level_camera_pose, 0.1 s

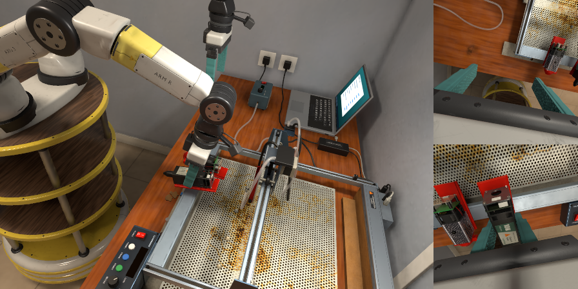R -15 593 547, -20 98 5, -26 0 -97, 37. L 36 424 834, 0 100 0, -29 0 -96, 110. Camera 1500, 6 65 76, 100 -9 0
R496648387480598505474500403037 L509606459500600500471500404110

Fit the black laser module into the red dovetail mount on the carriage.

R498643386495600500474499403000
